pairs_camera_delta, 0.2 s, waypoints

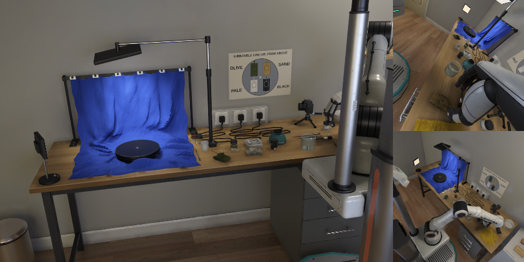R 728 -41 1867, 4 94 34, -100 2 7, 66, tips 21 23 177, 30 111 178, 6 111 178, -18 112 173, -39 114 155. Base. Camera 757, -4 -94 -35

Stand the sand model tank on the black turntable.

position x=-1 y=+19 z=-3 rotation rx=-0.1 ry=+0.0 rz=+0.0 grip=-1 thumb thumb_x=+0 thumb_y=+0 thumb_z=+0 index index_x=+0 index_y=+0 index_z=+0 middle middle_x=+0 middle_y=+0 middle_z=+0 ring ring_x=+0 ring_y=+0 ring_z=+0 little little_x=+0 little_y=+0 little_z=+0 | base forward=+0 left=+0 turn_left=+0.0
